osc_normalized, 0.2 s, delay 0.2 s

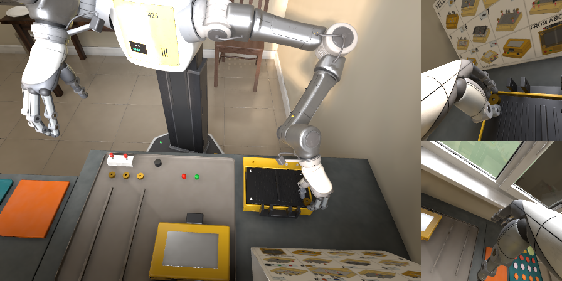R 561 38 442, 0 0 -100, 100 0 0, 104, tips 9 -10 133, 25 112 135, 7 113 135, -11 113 131. L 400 655 66, 0 1 -100, -64 -77 -1, 22, tips 15 -30 134, 26 -70 135, 7 -67 135, -11 -46 61. Base. Camera 856 468 836, -61 -20 -77, -30 95 0

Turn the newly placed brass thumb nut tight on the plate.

[0.000, 0.000, 0.000, 0.000, 0.000, 0.000, -1.00, 0.000, 0.000, 0.000, 0.000, 0.000, 0.000, 0.000, 0.000, 0.000, 0.000, 0.000, 0.000, 0.000, 0.000, 0.000, 0.000, 0.000, 0.000, 0.42, 0.000, 0.000, 0.000, 0.000, 0.000, 0.000, 0.000, 0.000, 0.000, 0.000, 0.006, 0.021, 0.000, 0.000, 0.000]
